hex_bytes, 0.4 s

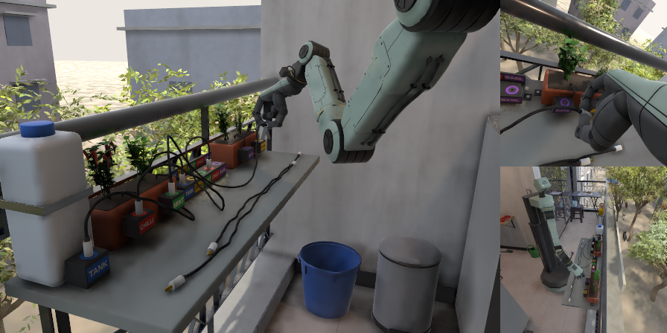R 58 243 1243, -14 99 -8, -63 -3 78, 0, tips 21 43 128, 29 68 131, 8 54 76, -14 52 67. Base. Camera 371, 0 28 96, 100 0 0

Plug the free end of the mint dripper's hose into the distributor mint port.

A9A7437FE76EA4CA9AFFD80C80780E8117E37F7800800800800800800800800800
